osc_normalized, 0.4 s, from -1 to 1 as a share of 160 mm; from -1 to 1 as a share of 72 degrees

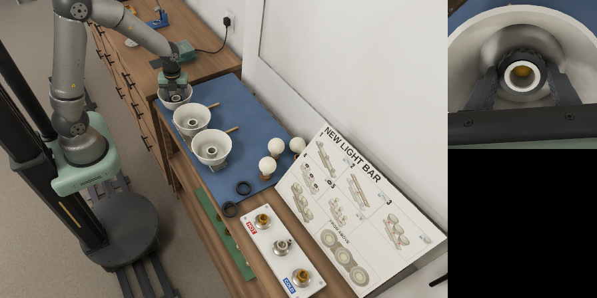R 439 68 61, 0 0 -100, 88 -48 0, 54. Base. Camera 147 -887 953, 30 55 -78, 88 -47 1

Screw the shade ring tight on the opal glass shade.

[0.002, -0.001, -0.002, 0.000, 0.000, -0.027, -0.25, 0.000, 0.000, 0.000]
